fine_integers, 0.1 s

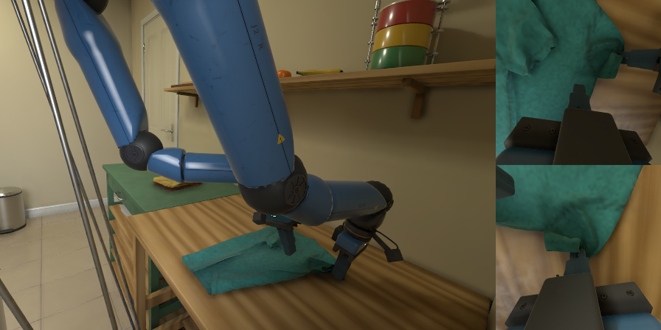R 555 -222 23, 0 19 -98, 100 6 1, 2. L 483 -112 57, 21 -26 -94, -5 -97 25, 0. Base. Camera 6 -446 397, 65 73 -21, 75 -65 8
55549,-22190,2294,-20588,-21793,-2112,240,48270,-11212,5663,28630,-342,3107,0,0,0,0

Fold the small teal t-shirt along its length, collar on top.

55545,-22214,2285,-20466,-21686,-2299,68,47846,-13337,4617,27717,-512,3476,0,-10,0,0
